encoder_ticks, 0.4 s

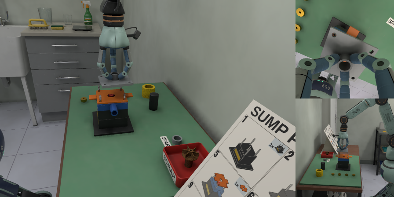R joints -5 7 110 -1 52 97, 410 36 195, 1 0 -100, -2 -100 0, 22, tips 0 -19 146, 17 9 146, -16 9 146. Torso joints 235. Base. Camera 331 -611 435, 26 86 -45, 96 -26 6
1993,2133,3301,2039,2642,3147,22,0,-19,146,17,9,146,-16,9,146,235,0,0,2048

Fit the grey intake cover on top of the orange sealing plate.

1987,2135,3340,2039,2605,3156,7,0,-6,140,0,1,137,-1,-1,137,235,0,0,2048
